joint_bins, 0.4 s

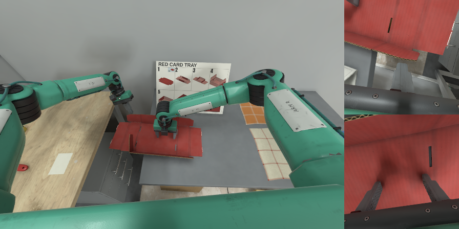R joints 82 15 -113 95 -101 66 -87, 517 -1 875, 0 0 -100, -17 -99 0, 80. L joints 83 28 -109 59 -59 74 -165, 677 201 915, -28 -30 -91, 8 94 -33, 0. Torso joints 741. Base. Head -4 50. Camera 131 -5 1527, 63 -5 -77, -8 -100 0

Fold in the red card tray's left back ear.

128 128 128 128 128 128 128 186 129 141 119 156 126 112 137 0 127 128 128 128 128 128
